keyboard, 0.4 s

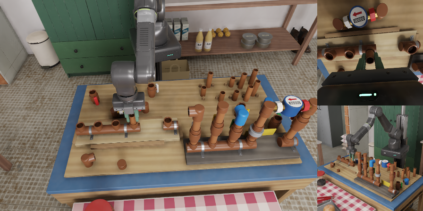R -124 650 511, 0 100 0, 100 0 5, 23. Base. Camera 763, -3 75 66, 100 3 0

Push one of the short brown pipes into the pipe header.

> f18 w1 x22
